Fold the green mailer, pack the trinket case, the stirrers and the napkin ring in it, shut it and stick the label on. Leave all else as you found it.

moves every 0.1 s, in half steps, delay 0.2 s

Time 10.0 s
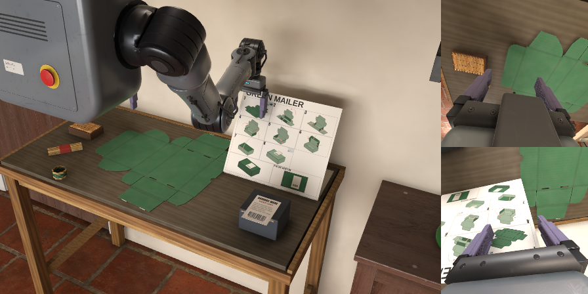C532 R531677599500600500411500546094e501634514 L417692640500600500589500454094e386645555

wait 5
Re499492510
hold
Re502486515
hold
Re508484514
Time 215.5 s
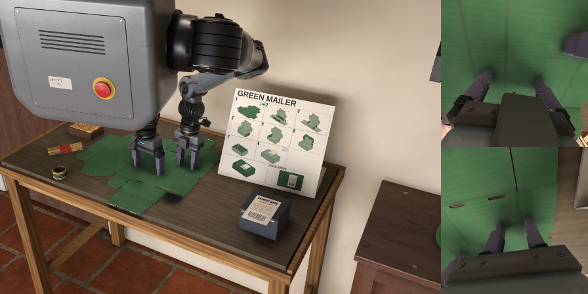C532 R479726590493599491588502453043e525613553 L446727586500600500584500445093e380624580

hold
hold
R502508496 L497516495
R504500495 L497518495
R508486491503498501500 L497520495
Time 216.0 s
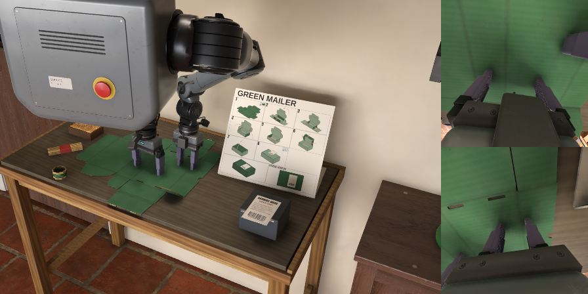C532 R479727591495599491588500453044e523613554 L446727586500600500584500445093e380624580

R519474480504498502500 L497522495
R535476461506500503500
R549490444512500505500e595484464 L497524495
R549504444514500504500e584488461
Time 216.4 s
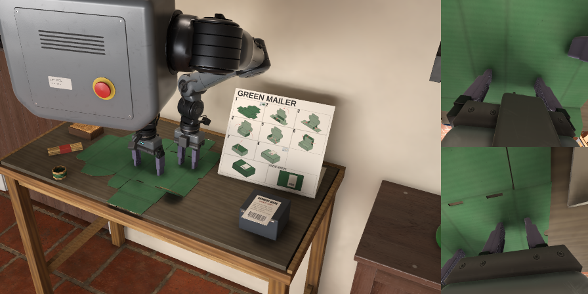C532 R481724589494600492589502454044e529611553 L446727586500600500584500445093e380624580

R538516458510500501500
R517524477507500500500
R501526490504500500500
R491518500502500499500
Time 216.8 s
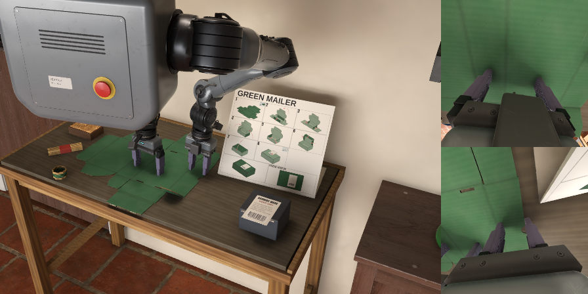C532 R491724579492600501589507454044e545609546 L446727586500600500584500445093e380624580

R489510504
R483506507
R476506511
R476504511502500503500
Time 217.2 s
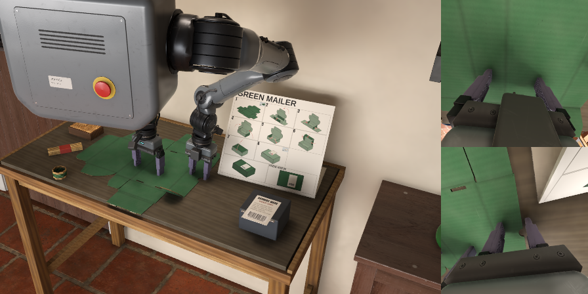C532 R490727578494600503589507454045e544611545 L446727586500600500584500445093e380624580

R476504511
hold
hold
hold
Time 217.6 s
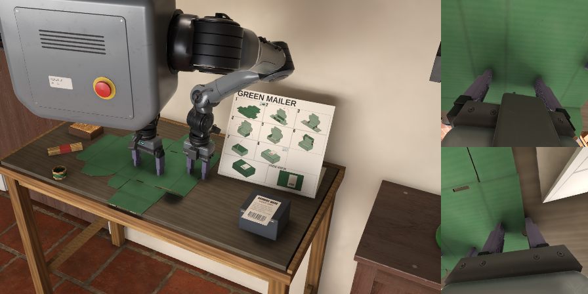C532 R489727579496600502588505454046e542612547 L446727586500600500584500445093e380624580

hold
R482504508504498507500
R482502508505498509500
hold
R482502508505500509500
hold
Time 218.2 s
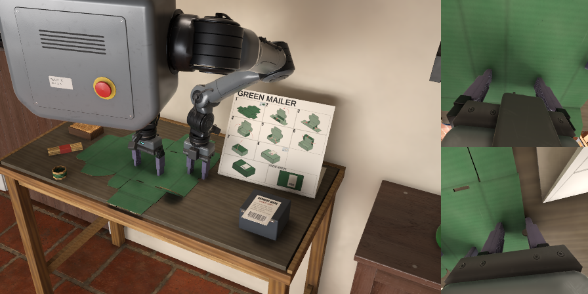C532 R489727579495600502589506454046e542612546 L446727586500600500584500445093e380624580

R482500508505498509500
hold
R482496508
R482494508
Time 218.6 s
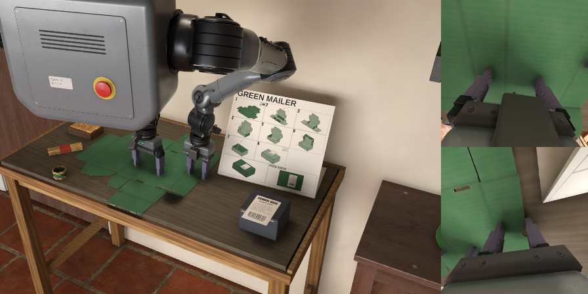C532 R489727579494600503588507454046e543612546 L446727586500600500584500445093e380624580

R482488508
R482486508503500505500
R482488508
R482490508
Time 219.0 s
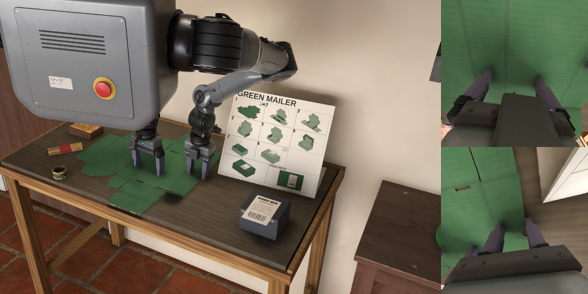C532 R489726579493600504589508454046e544611546 L446727586500600500584500445093e380624580

hold
hold
hold
R482492508502500503500
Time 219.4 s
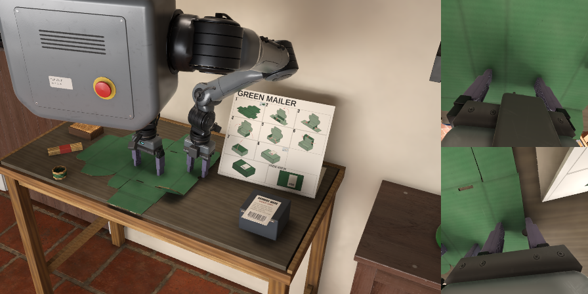C532 R489725579493600504588508454046e544611546 L446727586500600500584500445093e380624580

R480488509501500502500
R478480510500500500500
R475474512500500500500
R468468516498500501500
R464466521
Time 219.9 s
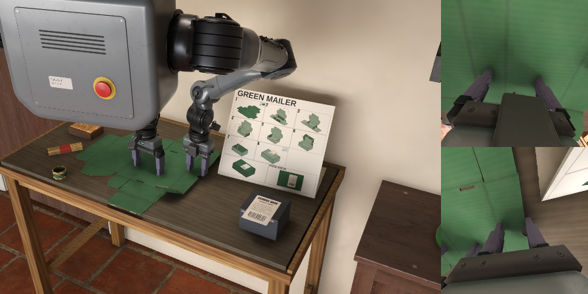C532 R489723579496600502589505454046e543610547 L446727586500600500584500445093e380624580

R459466528499498505500
R456470536496498509500
R455480546495500512507
R475490533493500508500 L497524495
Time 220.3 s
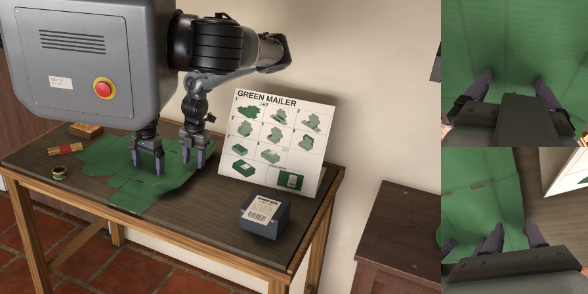C532 R485716581498600499589501454047e539606550 L446727586500600500584500446094e380624580

R477496529498500513500
R480506525503500517500
R492520514505500518500
R502528503506500515500
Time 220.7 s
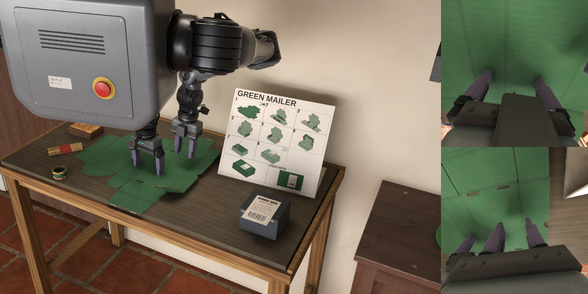C532 R477713590489599496589508454044e534606553 L446727586500600500584500446094e381624580

R509534495500500504500
R511540491495500491500
R509538492491500484500
R509534492489500481500
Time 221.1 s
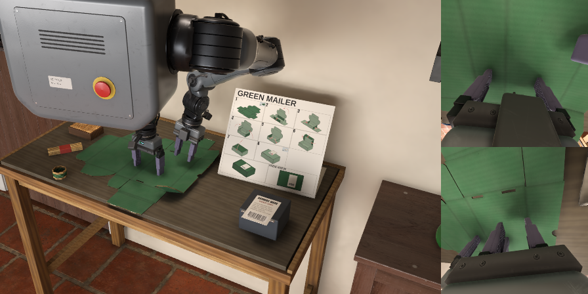C532 R477719592480598498587517454044e536610550 L446727586500600500584500446094e380624580

R507526496493500483500
R503520498496500489500
R503516498497500495500
R503516498499500498500
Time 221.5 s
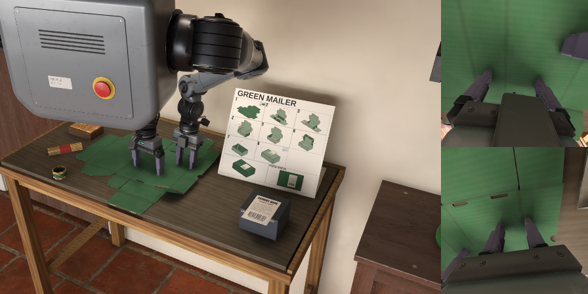C532 R478726591492599492589503454044e525613553 L446727586500600500584500446094e381624580

hold
hold
R503510498
R503502498
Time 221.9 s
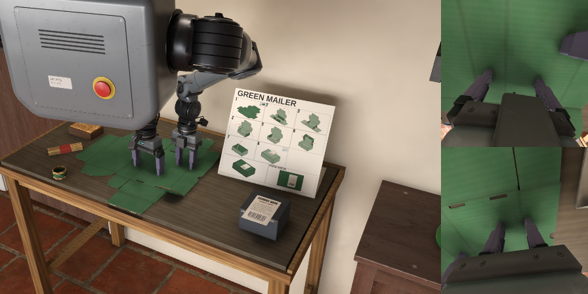C532 R478727591495599490589500454044e521613554 L446727586500600500584500446094e380624580

R506488494501498502500
R513472490
R526468476505500504500e564470491
R540472461508500507500
R552482450512500505500
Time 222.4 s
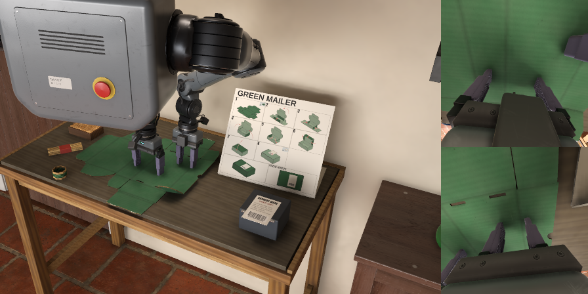C532 R479724590495599491589500454044e525612554 L446727586500600500584500446094e380624580

R551492448515500505500
R538500458512500505500
R525504472506500503500
R510502485
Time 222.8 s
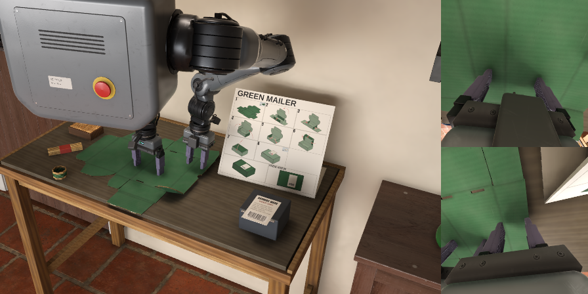C532 R489719581491600500589508455044e545607547 L446727586500600500584500446094e380624580

hold
hold
hold
hold
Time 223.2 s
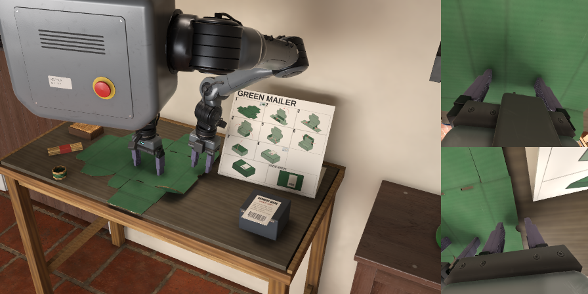C532 R492719577490599503589511455044e551607543 L446727586500600500584500446094e380624580

hold
R503502498
hold
R502502496
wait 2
R499508498504500502500
R497514499506500506500
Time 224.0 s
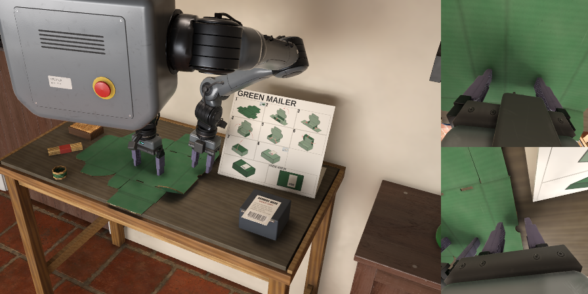C532 R492720577490599503589511455044e551607543 L446727586500600500584500446094e380624580

R495522499507500508500
R489526501508502509500
R486522503505502509500
R485514506503500505500
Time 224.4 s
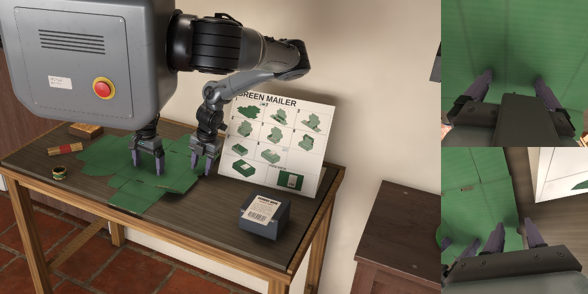C532 R492722578486599506588515456044e552609541 L446727586500600500584500446094e380624580

R484502509
R485494506
R483484507498500497500
R480478509497500495500
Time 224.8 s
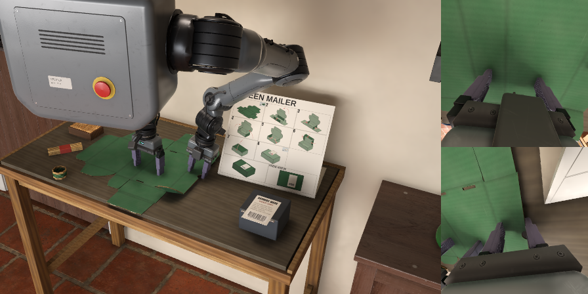C532 R489726579482598509587520455045e551612540 L446727586500600500584500446094e380624580

R475474512497500495500
R471472514495500496500
R468472521493498495500
R466474529491498496500
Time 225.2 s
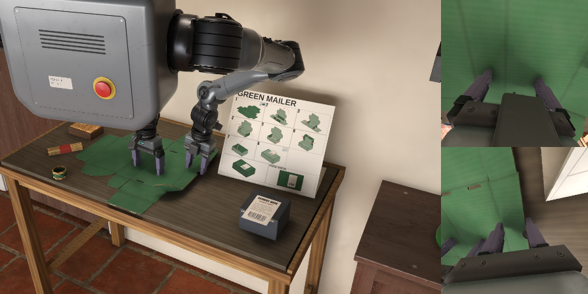C532 R487721580488599506588514455046e548610544 L446727586500600500584500446094e380624580

R465476539493500500500
R467480539492500502500
R471486537495498507500
R472494536500498512500
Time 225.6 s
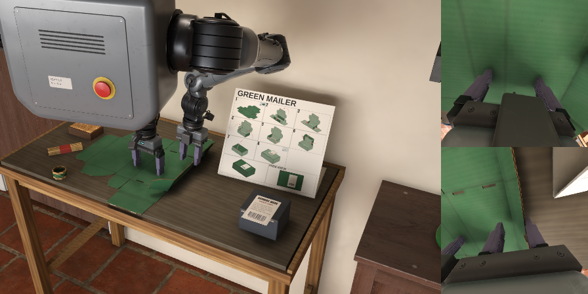C532 R481716585492600499589507454044e539607550 L446727586500600500584500446094e380624580

R483506526504500516500
R491518517506500519500
R495532507
R500544500500500500500
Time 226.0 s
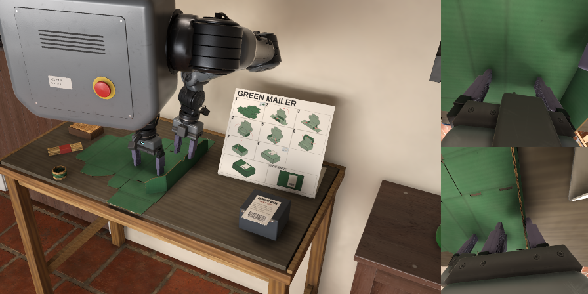C532 R477715591485599496588512455045e535607552 L446727586500600500584500446094e380624580

R501546495494500490500
R500542493490498483500
R501534495493498483500
R499526498496500489500
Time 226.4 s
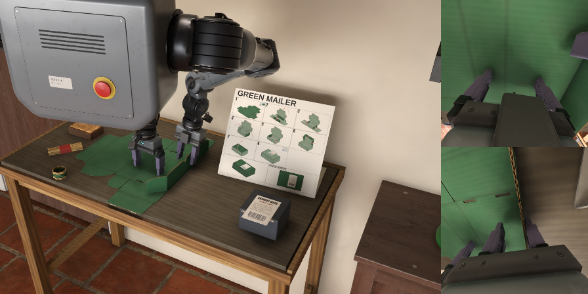C532 R478722592485599496588511454044e532612551 L446727586500600500584500446094e380624580

R499518498497500495500
R499514498498500497500
hold
hold
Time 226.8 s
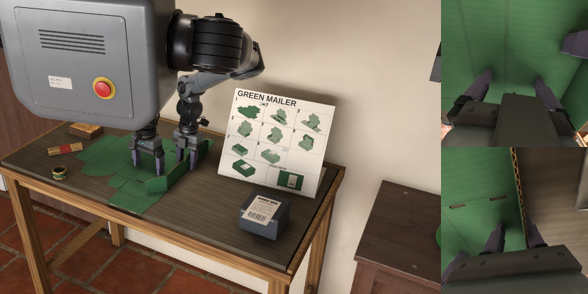C532 R479727591494599491589502455043e523614553 L446727586500600500584500446094e380624580

R498516497 L500516496500500500467
R498518497 L498508497500496500500
R498520497 L496492498500490500500e496494505
R499522498 L490476499502484499500
